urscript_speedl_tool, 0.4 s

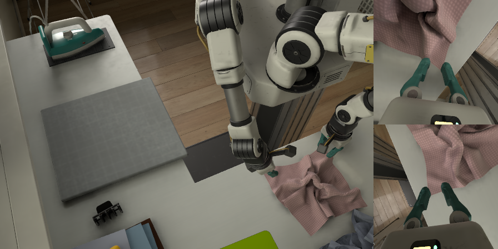R 252 902 471, 50 86 13, 25 0 -97, 22. L 433 903 538, 0 100 -1, -50 0 86, 23. Camera 956, 1 82 57, 100 -1 0

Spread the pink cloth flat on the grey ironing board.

speedl(in_tool([0.003, 0.003, 0.008, 0.01, 0.02, 0.00]), a=5) # right
rq_move(176) # right
speedl(in_tool([-0.005, 0.006, 0.002, 0.00, 0.00, 0.00]), a=5) # left
rq_move(174) # left
